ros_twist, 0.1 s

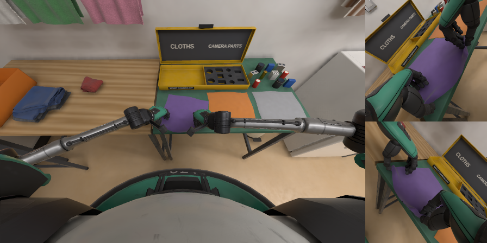R 371 -74 32, -1 0 -100, 93 38 -1, 0, tips 15 37 125, 21 51 126, 4 52 125, -13 47 122, -27 49 110. L 400 101 18, 3 -1 -100, -88 48 -3, 48, tips 15 -15 124, 21 -78 125, 4 -78 125, -13 -79 122, -28 -81 109. Base. Head 0 57. Camera 90 0 567, 50 0 -87, 0 -100 0

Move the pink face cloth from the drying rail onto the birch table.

right_twist: {linear: {x: 0.000, y: 0.000, z: 0.000}, angular: {x: 0.00, y: 0.00, z: 0.00}}
right_gripper: {position: 0.000}
right_thumb: {thumb_x: 0.000, thumb_y: 0.000, thumb_z: 0.000}
right_index: {index_x: 0.000, index_y: 0.000, index_z: 0.000}
right_middle: {middle_x: 0.000, middle_y: 0.000, middle_z: 0.000}
right_ring: {ring_x: 0.000, ring_y: 0.000, ring_z: 0.000}
right_little: {little_x: 0.000, little_y: 0.000, little_z: 0.000}
left_twist: {linear: {x: 0.001, y: -0.005, z: -0.023}, angular: {x: -0.04, y: -0.04, z: 0.04}}
left_gripper: {position: 0.048}
left_thumb: {thumb_x: 0.000, thumb_y: 0.000, thumb_z: 0.000}
left_index: {index_x: 0.000, index_y: 0.000, index_z: 0.000}
left_middle: {middle_x: 0.000, middle_y: 0.000, middle_z: 0.000}
left_ring: {ring_x: 0.000, ring_y: 0.000, ring_z: 0.000}
left_little: {little_x: 0.000, little_y: 0.000, little_z: 0.000}
cmd_vel: {linear: {x: 0.000, y: 0.000}, angular: {z: 0.00}}
head: {pan: 0.00, tilt: 0.00}
